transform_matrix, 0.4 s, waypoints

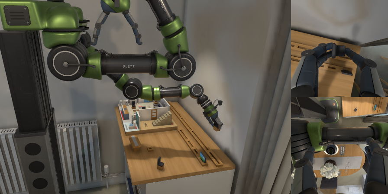R 243 -241 1539, 0 0 -100, 100 0 0, 126, tips 0 -75 146, 12 74 147, -12 74 147. L 808 -15 1031, 50 7 -86, 14 -99 0, 24, tips 0 21 145, 12 -21 146, -12 -20 146. Base. Camera 168 -982 1636, 21 90 -37, 97 -22 1
right matrix: 0.000 1.000 -0.002 0.243 1.000 0.000 0.002 -0.241 0.002 -0.002 -1.000 1.539; gripper: 0.126; thumb: 0.000 -0.075 0.146; index: 0.012 0.074 0.147; middle: -0.012 0.074 0.147
left matrix: 0.855 0.144 0.499 0.808 0.124 -0.990 0.073 -0.015 0.504 0.000 -0.864 1.031; gripper: 0.024; thumb: 0.000 0.021 0.145; index: 0.012 -0.021 0.146; middle: -0.012 -0.020 0.146
base: 0.000 0.000 0.000

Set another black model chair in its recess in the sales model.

right matrix: 0.000 1.000 -0.002 0.243 1.000 0.000 -0.001 -0.239 -0.001 -0.002 -1.000 1.540
left matrix: 0.858 0.117 0.501 0.736 0.100 -0.993 0.059 0.134 0.504 -0.001 -0.864 1.032; gripper: 0.010; thumb: 0.000 0.009 0.142; index: 0.012 -0.011 0.143; middle: -0.012 -0.010 0.143
